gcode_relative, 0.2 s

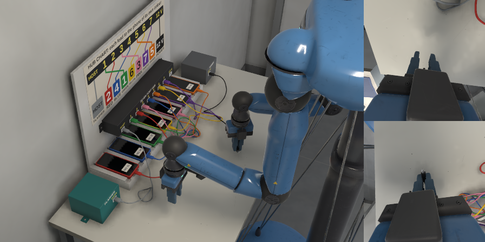R 285 -107 832, 0 0 -100, 82 58 0, 10. L 370 263 893, 0 0 -100, 1 -100 0, 27. Base. Camera -80 1157 2106, 32 -68 -66, -90 -44 1

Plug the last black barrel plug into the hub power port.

T1 G91 G1 X20.5 Y-14.1 Z30.5 A0.1 B0.1 C-10.2 S0.0
